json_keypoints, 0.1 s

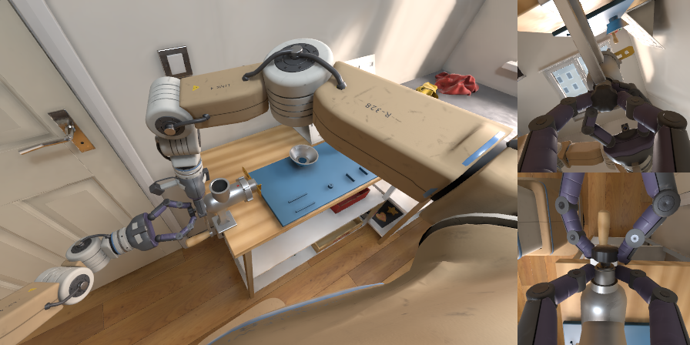R 428 -40 137, 0 7 -100, 100 -2 0, 17, tips 0 -16 145, 0 18 146. L 428 -12 130, -2 -100 0, 93 -2 36, 23, tips 0 21 145, 0 -19 145. Base. Head -29 49. Camera 89 -37 623, 57 -32 -75, -49 -87 0
{"right": {"points": [428.0, -49.2, 256.3, 408.9, -40.0, 136.7, 446.2, -40.6, 136.5], "thumb": [0.0, -16.2, 145.0], "index": [0.0, 17.8, 145.6]}, "left": {"points": [430.6, 107.8, 129.9, 448.5, -12.5, 137.4, 408.4, -11.8, 122.1], "thumb": [0.0, 21.0, 144.9], "index": [0.0, -18.5, 145.2]}, "base": [0.0, 0.0, 0.000], "head": [-0.507, 0.849]}

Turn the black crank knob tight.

{"right": {"points": [427.9, -49.6, 257.0, 416.0, -40.5, 137.4, 438.7, -40.8, 137.3], "thumb": [0.0, 6.5, 133.7], "index": [0.0, -17.2, 126.6]}, "left": {"points": [432.3, 108.6, 129.7, 440.1, -11.6, 139.9, 420.4, -11.2, 119.4], "thumb": [0.0, -2.9, 134.2], "index": [0.0, 15.0, 128.1]}, "base": [0.0, 0.1, 0.000]}
